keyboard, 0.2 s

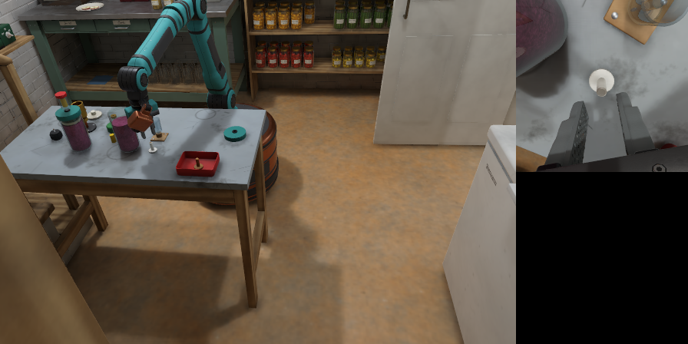R -467 789 1264, 0 100 0, 82 0 57, 30. Base. Camera 1674, -4 62 78, 100 6 0

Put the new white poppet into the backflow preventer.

> f18 w1
